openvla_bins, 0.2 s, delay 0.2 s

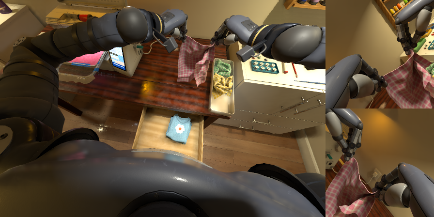R 199 -246 418, -21 -7 97, -35 -93 -14, 0, tips 14 49 123, 23 54 126, 4 45 124, -12 47 121, -27 49 109. L 73 -263 424, 37 3 93, -60 77 22, 0, tips 12 -56 121, 22 -48 125, 2 -48 126, -12 -47 122, -28 -49 110. Base. Camera 803, 0 -42 -91

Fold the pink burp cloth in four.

126 130 130 128 128 128 0 127 126 130 128 130 129 128 130 128 128 130 128 127 129 129 128 128 127 128 128 128 0 128 128 128 128 128 128 128 128 128 128 128 128 128 128 128 128 128 128
